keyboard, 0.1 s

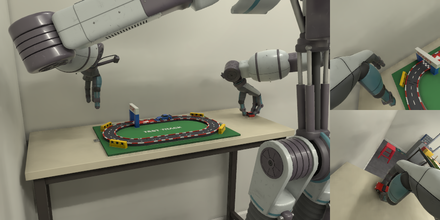R 431 406 1520, 0 100 1, 96 -1 26, 26, tips 21 33 153, 30 79 154, 6 79 154. L -305 282 1264, -1 100 0, 38 1 -93, 111, tips 21 8 153, 30 -123 155, 6 -124 155. Base. Camera 418, 0 25 97, 100 1 0

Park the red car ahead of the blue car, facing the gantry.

R> a3 r9 q1 x16
